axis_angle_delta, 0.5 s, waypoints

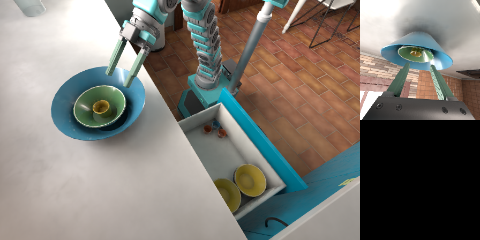R 640 280 1053, 71 31 -63, -45 89 -6, 55. Camera 664 649 1418, -26 -41 -87, -88 47 4

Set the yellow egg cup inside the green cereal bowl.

position: -9.5 -4.3 4.6; rotation: -0.40 0.91 0.05 2.5; gripper: 8.0
